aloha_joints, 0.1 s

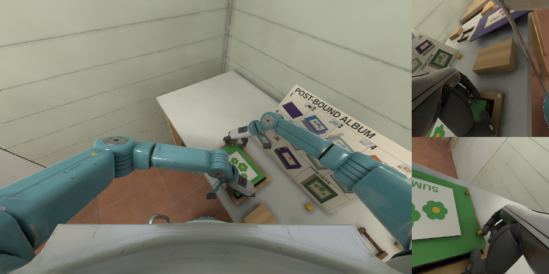R joints 47 34 -60 77 85 -54 -54, 482 -139 855, 1 4 -100, 23 97 4, 19, tips 16 23 107, 17 69 108, 7 44 68. L joints 58 5 -99 94 61 -47 -12, 253 -129 855, 0 3 -100, 23 97 3, 15, tips 17 -25 107, 17 -67 108, 6 -44 67. Torso joints 389. Base. Head 0 54. Camera 116 0 1435, 58 0 -81, 0 -100 0
[1.020, 0.086, -1.728, 1.638, 1.056, -0.826, -0.206, 0.16, 0.017, -0.025, 0.107, 0.017, -0.067, 0.108, 0.006, -0.044, 0.067, 0.824, 0.601, -1.056, 1.343, 1.489, -0.940, -0.943, 0.20, 0.016, 0.023, 0.107, 0.017, 0.069, 0.108, 0.007, 0.044, 0.068, 0.389, 0.000, 0.000, 0.000, 0.001, 0.948]

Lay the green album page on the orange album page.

[1.021, 0.090, -1.724, 1.684, 1.029, -0.850, -0.161, 0.19, 0.017, -0.023, 0.107, 0.017, -0.070, 0.108, 0.006, -0.044, 0.067, 0.829, 0.594, -1.054, 1.329, 1.490, -0.942, -0.950, 0.30, 0.014, 0.016, 0.107, 0.016, 0.078, 0.107, 0.007, 0.044, 0.074, 0.389, 0.000, 0.000, 0.000, 0.002, 0.948]
